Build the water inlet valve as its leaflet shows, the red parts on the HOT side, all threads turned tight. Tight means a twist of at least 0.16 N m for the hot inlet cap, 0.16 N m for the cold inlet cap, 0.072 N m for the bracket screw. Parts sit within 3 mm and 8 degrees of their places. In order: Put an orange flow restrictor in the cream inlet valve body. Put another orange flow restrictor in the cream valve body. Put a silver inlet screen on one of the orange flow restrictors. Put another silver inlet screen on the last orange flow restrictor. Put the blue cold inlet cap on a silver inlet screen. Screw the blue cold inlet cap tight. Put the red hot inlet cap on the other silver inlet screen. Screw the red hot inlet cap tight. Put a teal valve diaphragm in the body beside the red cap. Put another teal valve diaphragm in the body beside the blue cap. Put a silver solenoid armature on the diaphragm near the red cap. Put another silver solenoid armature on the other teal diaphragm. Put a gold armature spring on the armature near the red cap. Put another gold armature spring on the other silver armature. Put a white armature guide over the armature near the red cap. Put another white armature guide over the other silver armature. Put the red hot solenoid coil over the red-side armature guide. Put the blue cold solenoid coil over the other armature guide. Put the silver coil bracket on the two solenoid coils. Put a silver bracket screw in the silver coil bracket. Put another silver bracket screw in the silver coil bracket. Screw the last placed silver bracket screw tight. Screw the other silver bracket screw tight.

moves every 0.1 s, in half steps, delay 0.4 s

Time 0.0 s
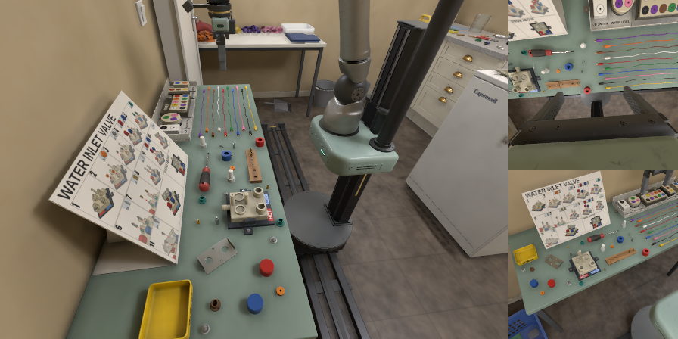C542 R477565451500600500487500599110e567496459

hold
B500504500
B500514500
B500527500
B500539500
B500549501
B501557501
B501561500
B500561500
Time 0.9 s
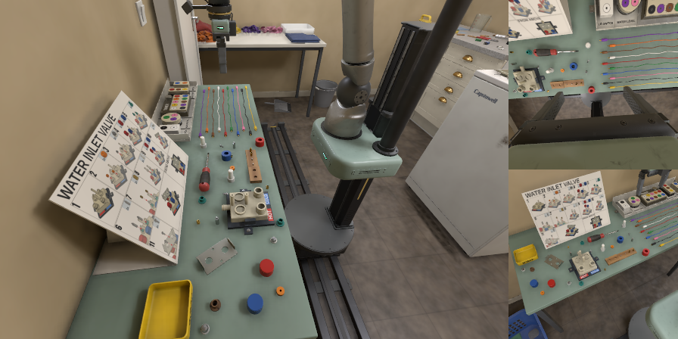C542 R478565443500600500487500599110e567496453

B500558501
B500553501
B501545500
B501535500
B500522500
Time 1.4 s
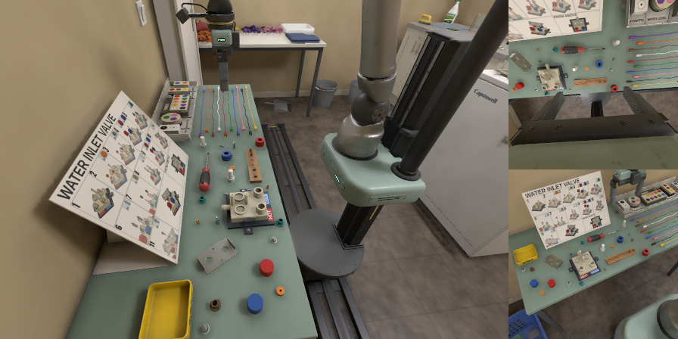C542 R482565411500600500487500599110e571496422

B500509500
hold
hold
hold
hold
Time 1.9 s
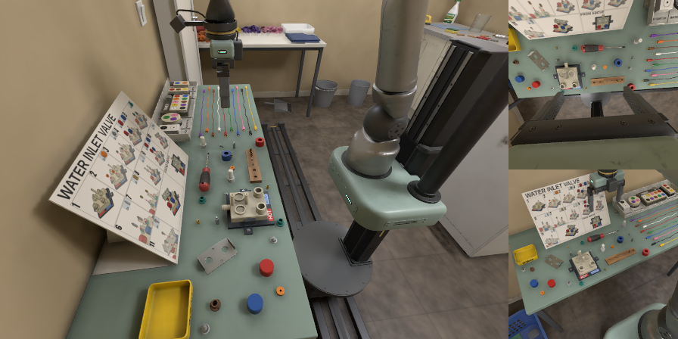C542 R485565391500600500487500599110e574496400

hold
R508500488
R517498471
R529498450
R540504434
R548506423
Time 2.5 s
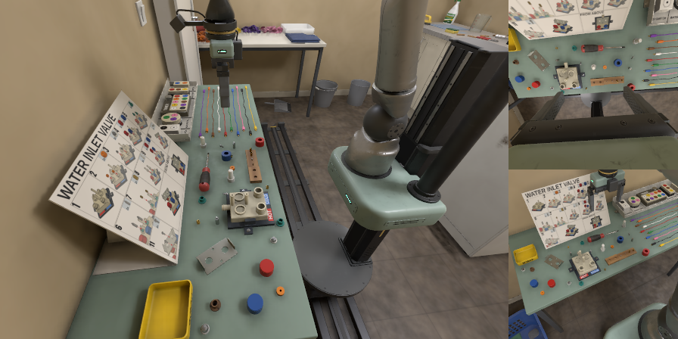C542 R484565391500600500487500599110e574496400

R551508417
R552514414
R550520416
R551526417
R550530418
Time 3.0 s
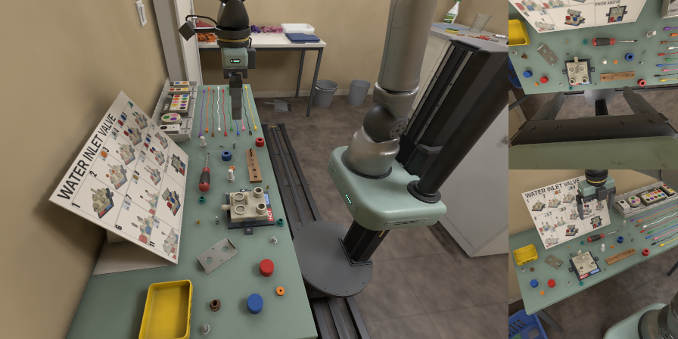C542 R493566376500600500487500599110e580495398

R548538423
R545548425
R540558432
R536568440
R531574449
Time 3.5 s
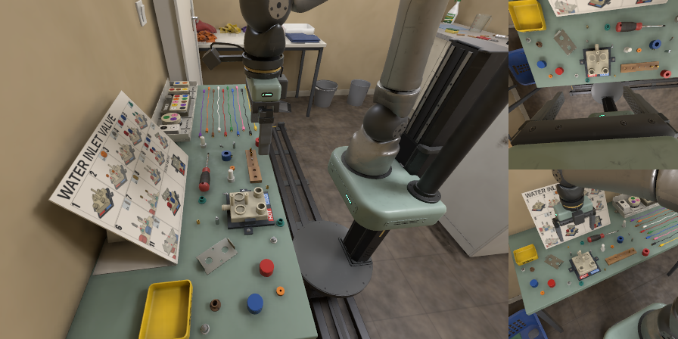C542 R507572353500600500487500599110e585494396

R524578460
R517574473
R510568484
R505558491
R502546496
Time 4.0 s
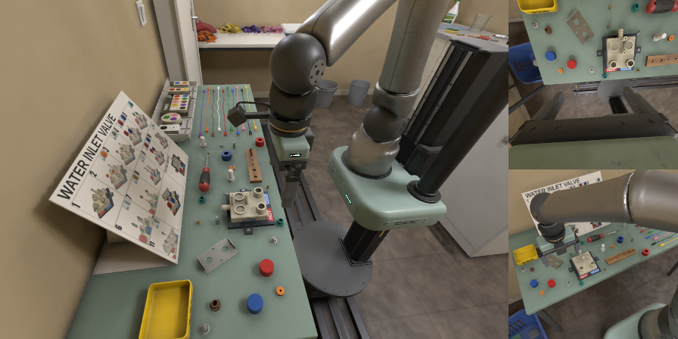C542 R518589335500600500487500599110e581496390

R502532499
R500522500
R500512500
hold
hold
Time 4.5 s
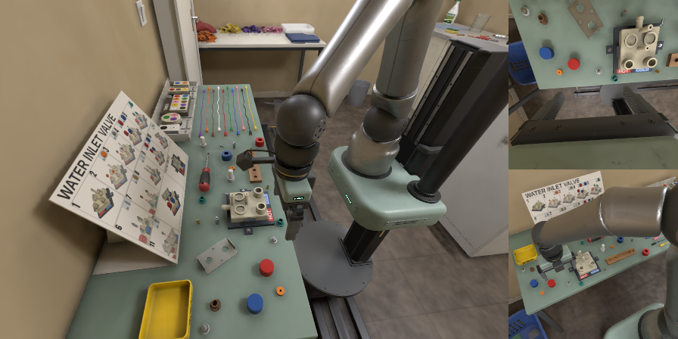C542 R521606330500600500487500599110e575498384

hold
R498496488500500500460
R499496473500500500460
R498502450500500500460
R499512432500502500462
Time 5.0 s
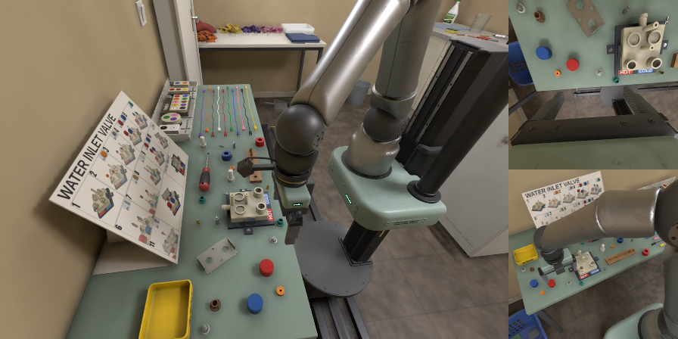C542 R521609330500600500487500599110e573499383

R500528420
R500542420
R500556433
R500566449
R499566467
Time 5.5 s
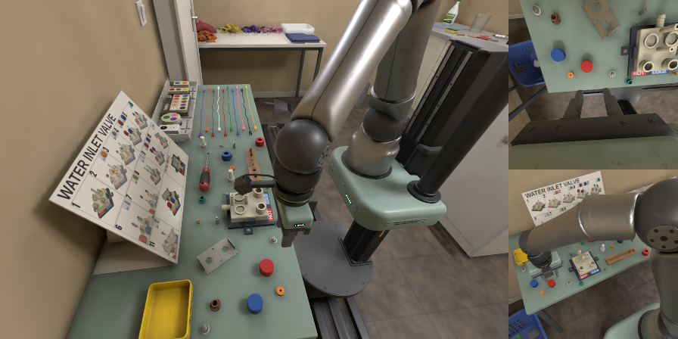C542 R520611318500600500488500599034e570502378

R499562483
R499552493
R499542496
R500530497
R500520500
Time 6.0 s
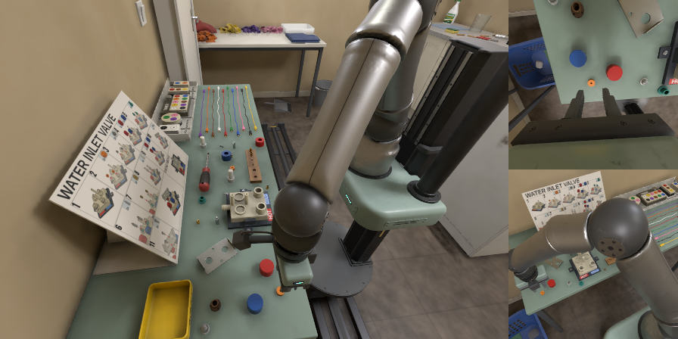C542 R520627303500600500488500599034e561512363

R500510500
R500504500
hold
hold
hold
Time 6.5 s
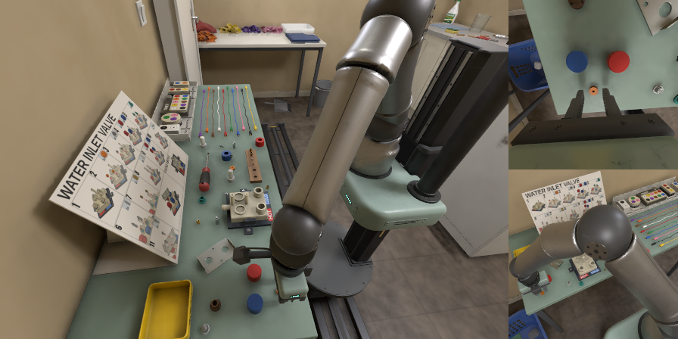C542 R520636303500600500488500599034e557517358

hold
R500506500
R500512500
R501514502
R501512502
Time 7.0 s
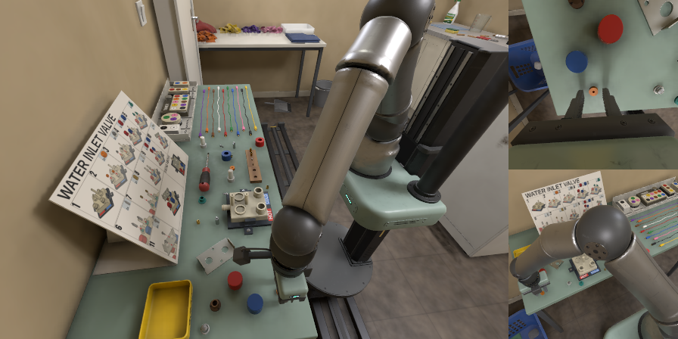C542 R520637303500600500488500599034e557517358

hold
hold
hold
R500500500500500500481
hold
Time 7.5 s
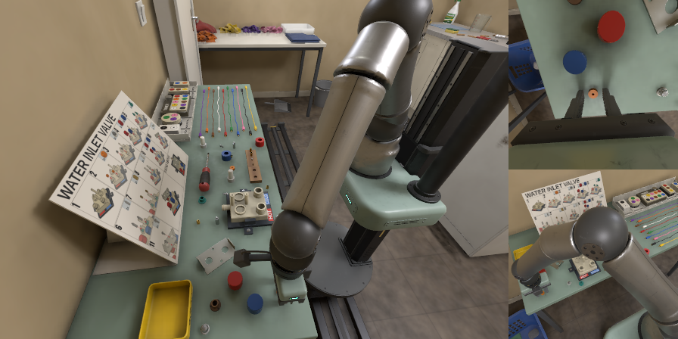C542 R520639303500600500488500599034e556518357

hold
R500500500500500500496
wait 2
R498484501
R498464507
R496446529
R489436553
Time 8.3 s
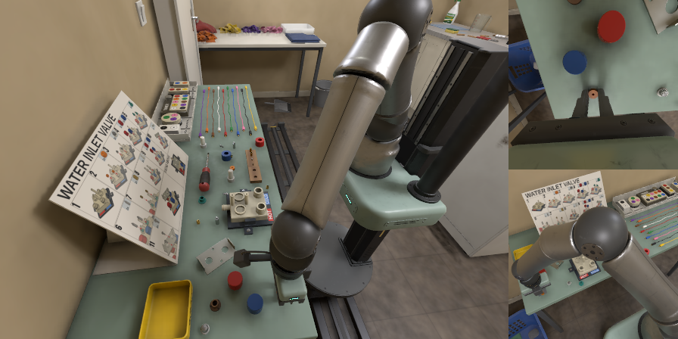C542 R520639303500600500488500599017e556518357

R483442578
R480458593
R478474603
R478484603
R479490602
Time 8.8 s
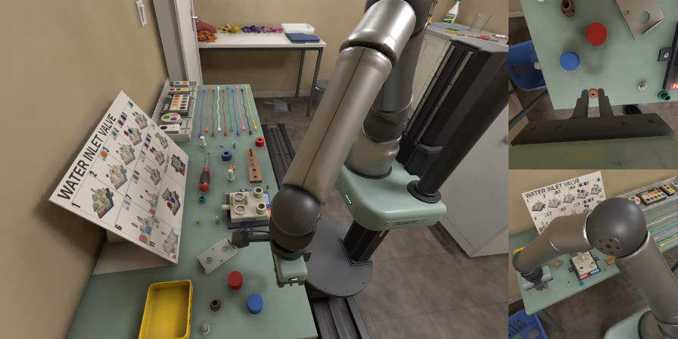C542 R519628309500600500488500599017e560511365

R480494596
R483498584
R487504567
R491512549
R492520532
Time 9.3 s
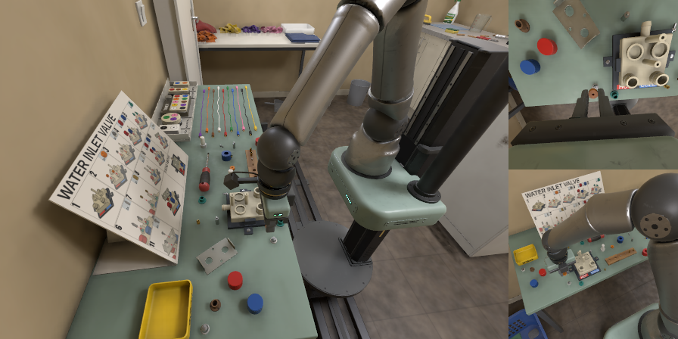C542 R513621337500600500488500599017e565503381

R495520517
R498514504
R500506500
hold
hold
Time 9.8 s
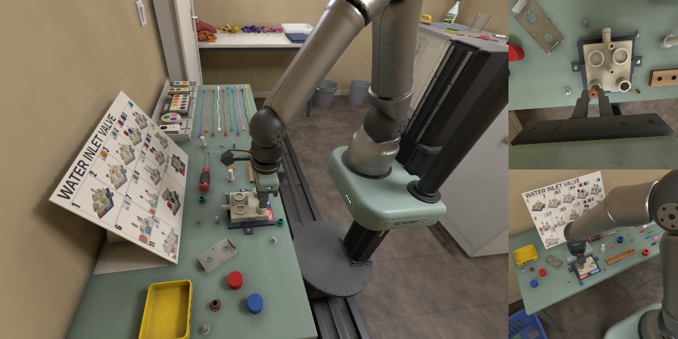C542 R510623353500600500488500599017e565501387

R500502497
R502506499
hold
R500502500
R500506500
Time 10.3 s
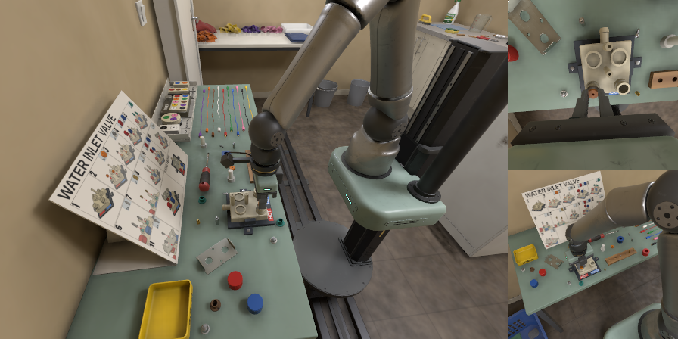C542 R510625354500600500488500599017e564502387

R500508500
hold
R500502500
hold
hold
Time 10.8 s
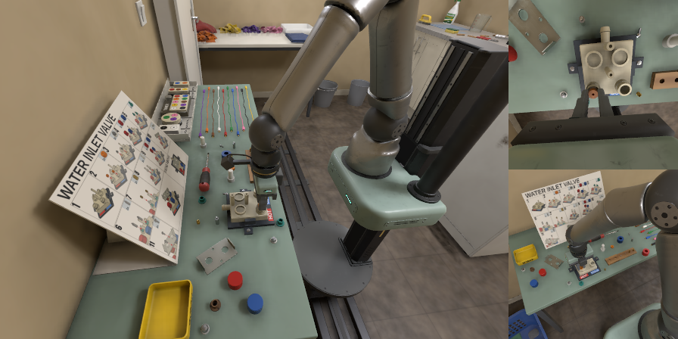C542 R510627354500600500488500599017e563502387

R500500500500500500510
R500500500500500500506
hold
hold
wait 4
R498486504500500500511
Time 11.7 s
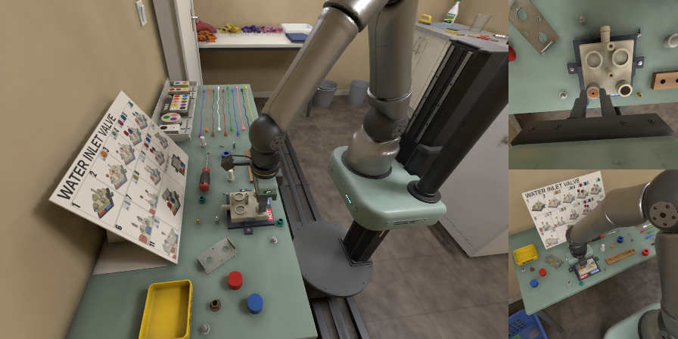C542 R510627354500600500488500599023e562502386

R495472509
R485466533
R473466555
R465476575
R460488584
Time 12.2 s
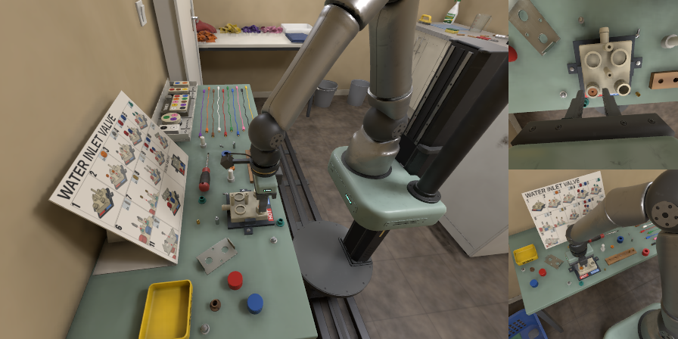C542 R510625355500600500488500599034e563502387

R457500589
R457506589
R458510588
R460514587
R462522583
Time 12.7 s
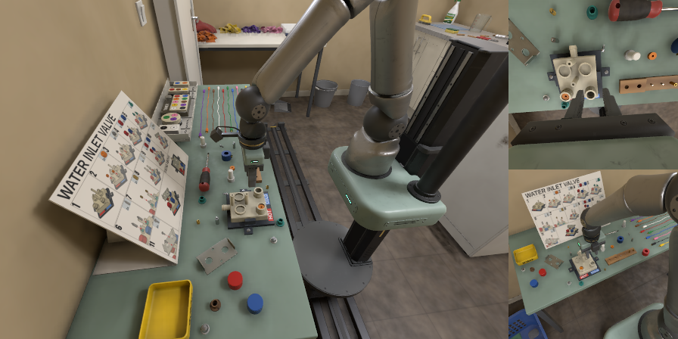C542 R502619370500600500488500599034e566500394

R464530573
R471538560
R478544546
R486544530
R493540516
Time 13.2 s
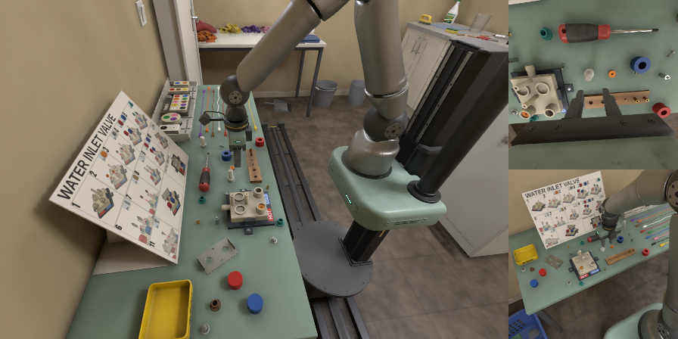C542 R490623397500600500488500599034e558503401

R497530505
R500520500
R500510500
hold
hold
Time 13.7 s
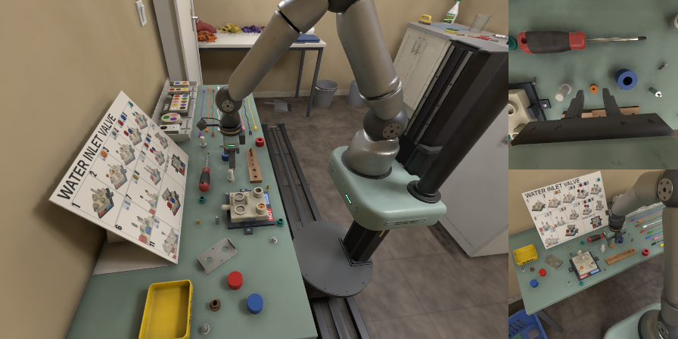C542 R486635406500600500488500599034e547509406

hold
R500506500
R500514500
R500514500
R500510500
hold
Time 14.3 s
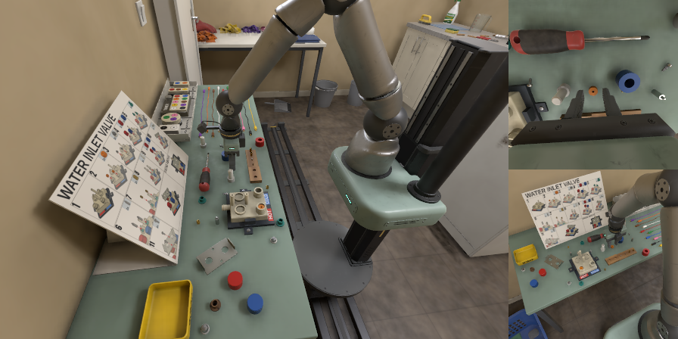C542 R486637406500600500488500599034e546510406

R500502500
hold
hold
R500500500500500500481
hold
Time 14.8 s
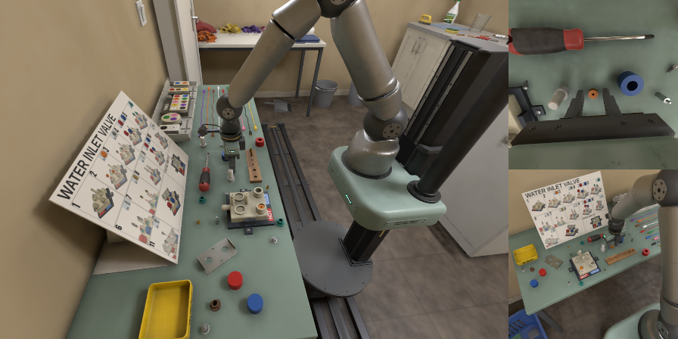C542 R486639406500600500488500599034e544511406

hold
R500500500500500500496
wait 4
R500486497
R503468495
R510450481
R521440465
R534442447
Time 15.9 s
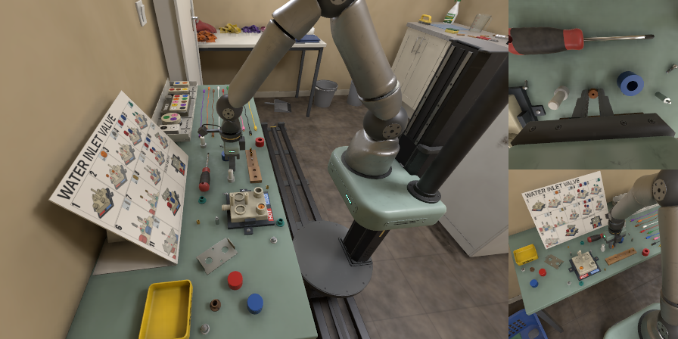C542 R486639406500600500488500599017e544511406

R544454431
R548470423
R548480420
R548490423
R544496428
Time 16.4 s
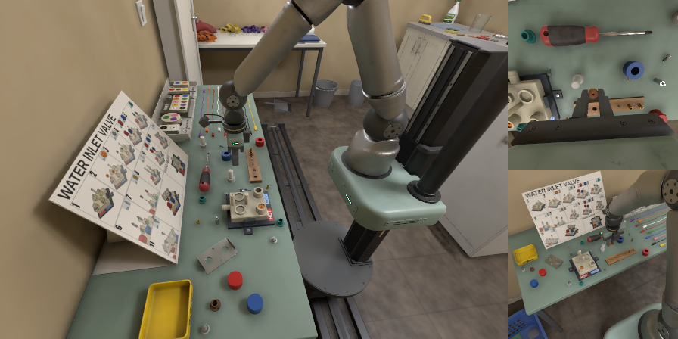C542 R490626398500600500488500599017e555504402

R536500440
R529506450
R521514465
R512520480
R505518491
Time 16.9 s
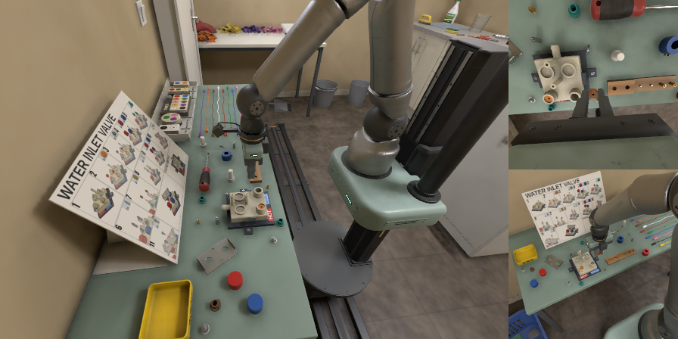C542 R503621377500600500488500599017e566500396

R500512497
R500506500
hold
hold
hold
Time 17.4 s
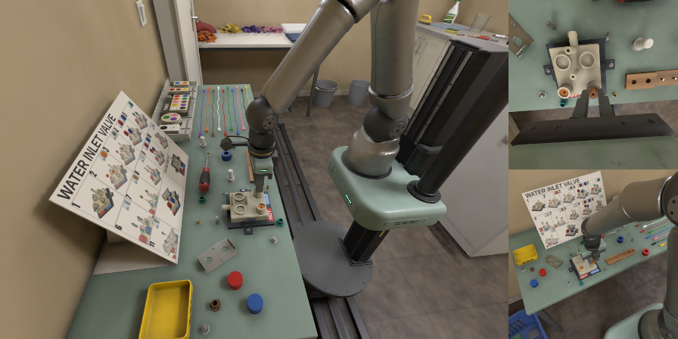C542 R508625369500600500488500599017e565500392

hold
R498500501
R498502501
R500504500
hold
R500506500
R500508500
hold
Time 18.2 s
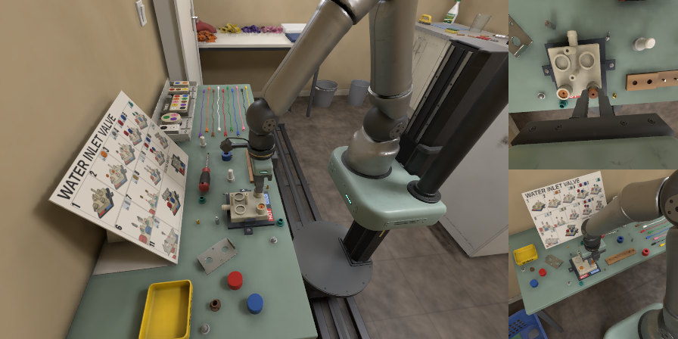C542 R508626369500600500488500599017e565500392

hold
hold
R500500500500500500510
R500500500500500500506
hold
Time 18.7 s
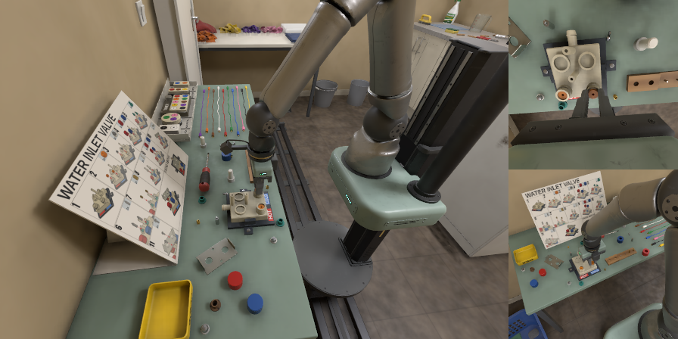C542 R508627369500600500488500599017e564501392

hold
hold
hold
hold
hold
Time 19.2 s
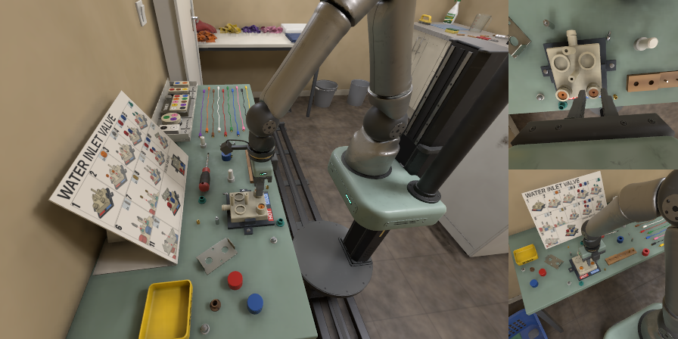C542 R508627369500600500488500599027e564501392

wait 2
R502486493500500500507
R508472481
R517474451
R524486421
R528500405
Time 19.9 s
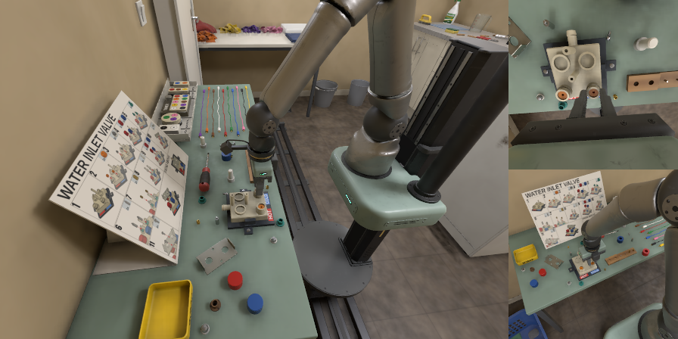C542 R508627369500600500488500599023e564501392

R531510402
R526524412
R522536428
R515542452
R510542471
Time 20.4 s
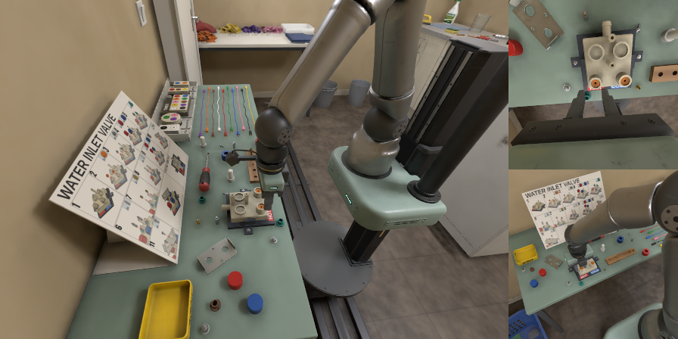C542 R514623350500600500488500599030e567500387

R504536486
R502526496
R500512500
hold
hold
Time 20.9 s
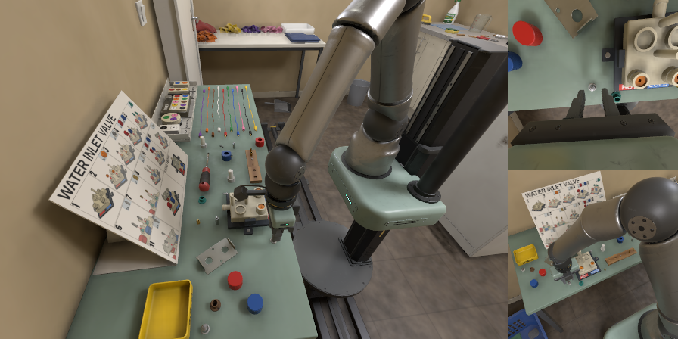C542 R518633335500600500488500599030e562505377

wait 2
R500510500
R500518500
R500518500
R500514500
hold
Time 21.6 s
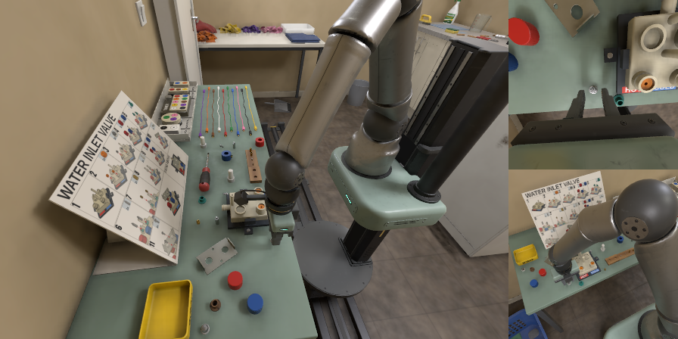C542 R518635335500600500488500599030e560507375

hold
R500500500
hold
R500500500500500500480
hold
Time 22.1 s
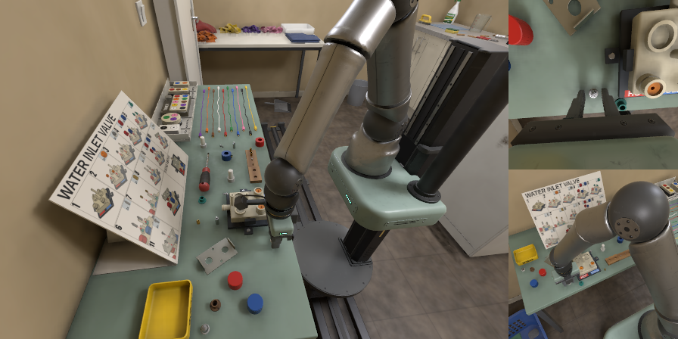C542 R518639335500600500488500599030e558509373

hold
R500500500500500500496
hold
R500500500500500500496
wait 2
R500484500
R498466504
R494446515
R487432526
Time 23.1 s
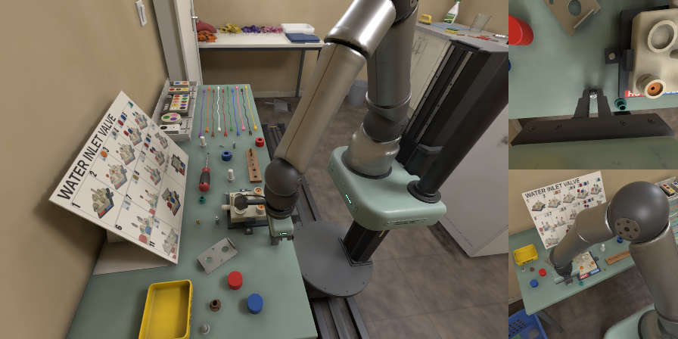C542 R518639335500600500488500599013e558509373

R480436545
R473454558
R472476561
R476492553
R482508538
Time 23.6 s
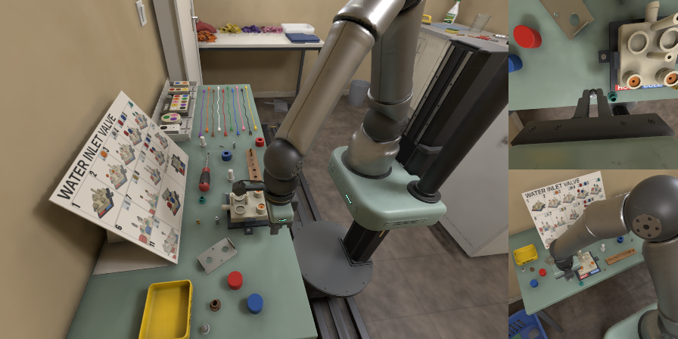C542 R517628338500600500488500599013e564504379

R489518524
R496520511
R498514501
R499506498
hold
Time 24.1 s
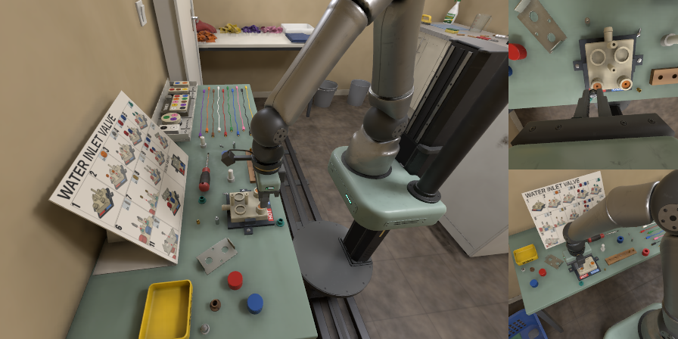C542 R511622353500600500488500599013e566501387

hold
R500506500
R500512500
R500510500
hold
hold
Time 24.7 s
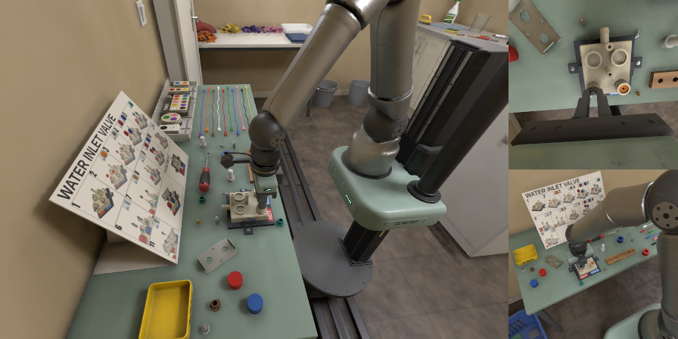C542 R510625354500600500488500599013e564502387

R500510500
R500518500
R500522500
R502528499
R502530499
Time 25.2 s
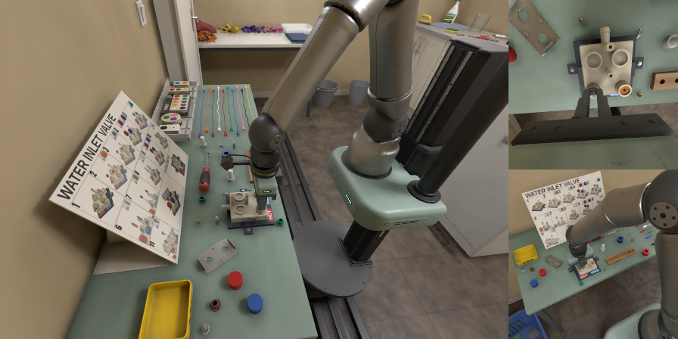C542 R510627354500600500488500599013e563502386

R500528500
R500514500
R500502500
R502500499
hold
hold
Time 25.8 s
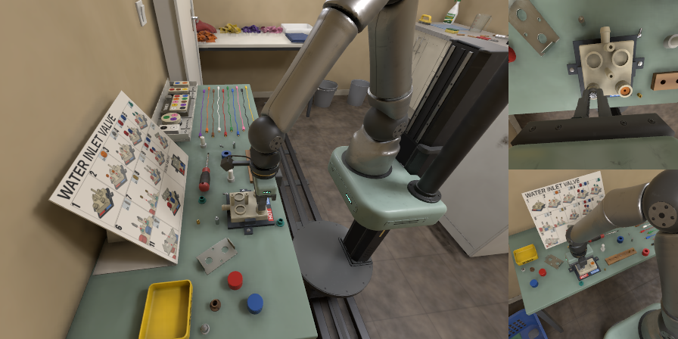C542 R510628354500600500488500599013e562503386

R500498500500500500510
R500498500500500500506
R500500500
hold
hold
hold
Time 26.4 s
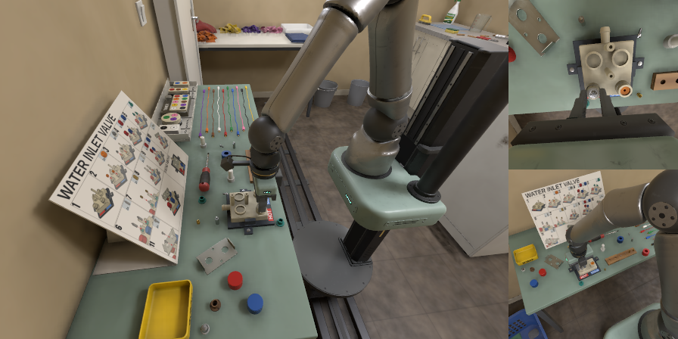C542 R510627354500600500488500599023e562502386

R498488494500500500511
R495476484
R483474457
R471482433
R465492415
R463496409
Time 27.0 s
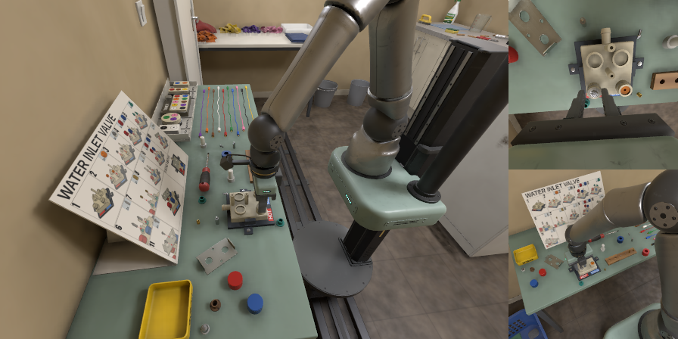C542 R510626353500600500488500599030e563502386

R462500405
R462500405
R460500406
R461502408
R461504408
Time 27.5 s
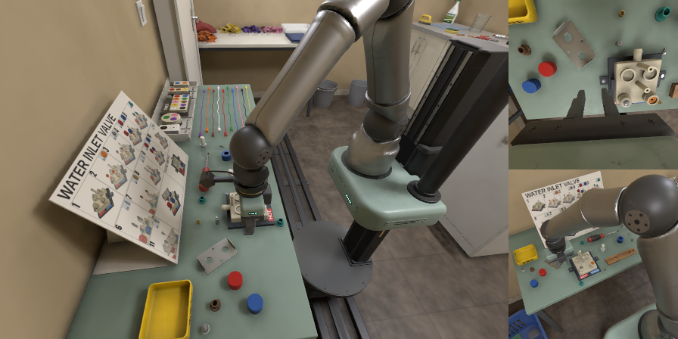C542 R501622332500600500488500599030e558507378

R461506408
R463512409
R465520415
R469528427
R476534442
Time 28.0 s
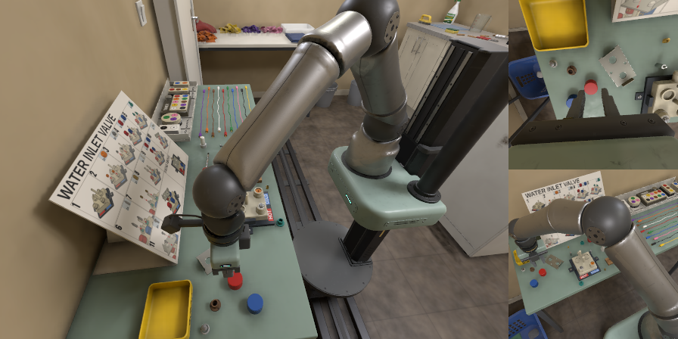C542 R491622309500600500488500599030e548520364

R483536460
R490538475
R496532488
R499522496
R500510500
